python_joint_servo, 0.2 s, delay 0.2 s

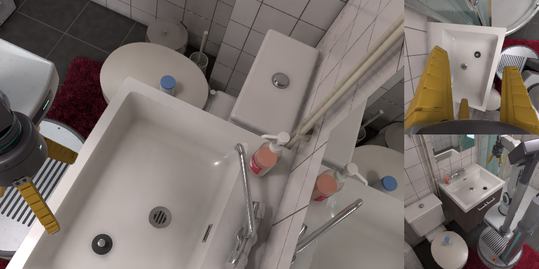R joints 24 -1 96 68 -136, 396 -146 1184, 28 -12 -95, -90 -39 -22, 101. Torso joints 466. Camera 594 -233 1793, -2 43 -90, 91 39 16
arm.servo_j([0.411, -0.024, 1.671, 1.180, -2.366])
arm.gripper.move(0.101)
torso.move(0.466)

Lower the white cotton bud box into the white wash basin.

arm.servo_j([0.369, -0.013, 1.714, 1.125, -2.369])
